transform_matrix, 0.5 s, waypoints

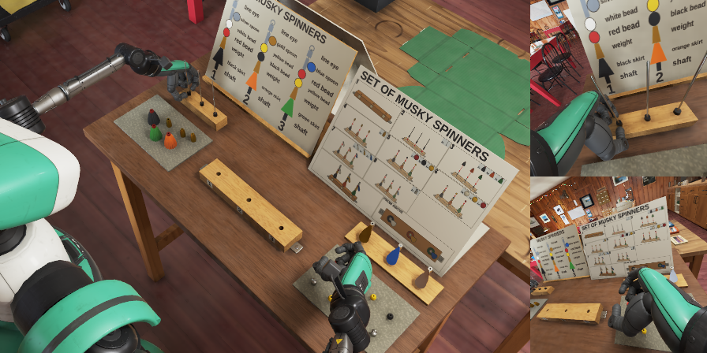R 490 -264 155, 12 81 -58, 99 -15 1, 11, tips 18 28 106, 18 65 107, 6 43 74, -10 40 66, -22 39 60. L 646 385 26, 7 -36 -93, -98 -20 0, 10, tips 17 -30 106, 18 -64 108, 6 -44 74, -9 -40 65, -21 -39 59. Base. Camera -10 -590 1181, 42 43 -80, 72 -69 1
right matrix: 0.077 0.989 0.123 0.490 0.571 -0.145 0.808 -0.264 0.817 0.008 -0.577 0.155; gripper: 0.011; thumb: 0.018 0.028 0.106; index: 0.018 0.065 0.107; middle: 0.006 0.043 0.074; ring: -0.010 0.040 0.066; little: -0.022 0.039 0.060
left matrix: 0.186 -0.980 0.070 0.646 -0.910 -0.199 -0.365 0.385 0.371 0.004 -0.928 0.026; gripper: 0.010; thumb: 0.017 -0.030 0.106; index: 0.018 -0.064 0.108; middle: 0.006 -0.044 0.074; ring: -0.009 -0.040 0.065; little: -0.021 -0.039 0.059
base: 0.000 0.000 0.000

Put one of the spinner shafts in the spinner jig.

right matrix: 0.077 0.989 0.123 0.490 0.572 -0.145 0.808 -0.264 0.817 0.008 -0.577 0.154; index: 0.018 0.064 0.108; middle: 0.006 0.043 0.075; ring: -0.010 0.040 0.067; little: -0.021 0.039 0.060
left matrix: 0.188 -0.980 0.071 0.646 -0.909 -0.201 -0.365 0.384 0.372 0.004 -0.928 0.024; gripper: 0.002; thumb: 0.017 -0.035 0.106; index: 0.018 -0.058 0.107; middle: 0.006 -0.044 0.075
